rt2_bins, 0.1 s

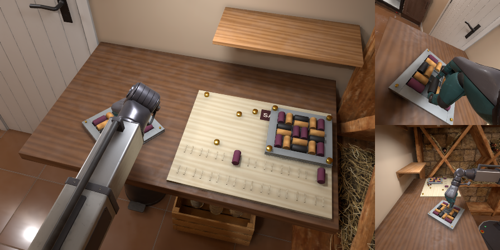R 731 -93 920, 0 1 -100, 77 64 0, 19, tips 15 18 122, 15 72 123, 7 33 70, -8 28 64, -17 31 56. Base. Camera 42 -300 1725, 66 1 -75, 1 -100 0

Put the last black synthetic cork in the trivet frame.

0 128 128 126 128 128 127 243 128 128 128 128 128 128 128 128 128 128 128 128 128 128 128 128 128 128
